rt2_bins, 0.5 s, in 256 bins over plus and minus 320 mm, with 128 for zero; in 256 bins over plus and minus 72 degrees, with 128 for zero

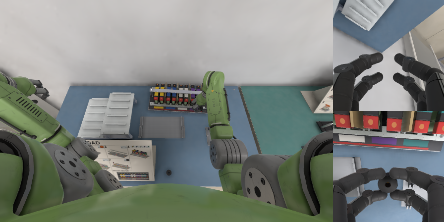R 483 -203 121, -1 1 -100, 3 -100 -1, 5, tips 19 -11 131, 18 9 131, -18 9 131, -18 -10 131. L 399 520 384, 38 32 -87, -65 76 0, 17, tips 18 16 146, 18 -17 147, -18 -17 146, -18 16 146. Base. Head 0 62. Camera 97 1 823, 47 0 -88, 0 -100 0

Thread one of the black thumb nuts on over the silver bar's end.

0 167 91 131 128 129 134 252 128 128 128 128 128 128 128 128 128 128 128 128 128 128 128 128 128 128 221 128 128 128 128 128 128 128 128 128 128 128 128 128 128 128 128 128
